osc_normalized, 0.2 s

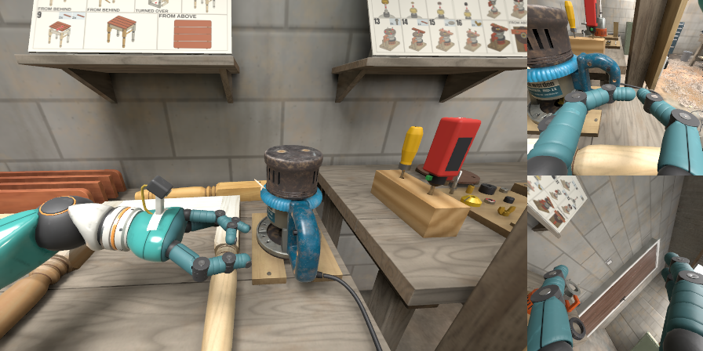R 461 -519 1157, 89 -20 41, -45 -47 76, 126, tips 0 -75 146, 12 74 147, -12 74 147. L 403 128 825, 35 -92 -18, -94 -35 0, 35, tips 0 39 145, 12 14 125, -12 -41 147. Base. Head 17 24. Camera 194 27 1032, 87 27 -40, 30 -96 0

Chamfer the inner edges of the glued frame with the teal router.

[0.000, 0.000, 0.000, 0.000, 0.000, 0.000, -1.00, 0.000, 0.000, 0.000, 0.000, 0.000, 0.000, 0.000, 0.000, 0.000, 0.000, 0.000, 0.000, 0.000, 0.000, 0.000, 0.14, 0.000, 0.097, 0.003, 0.000, -0.139, 0.092, 0.000, -0.087, -0.003, 0.000, 0.000, 0.000, 0.000, 0.000]
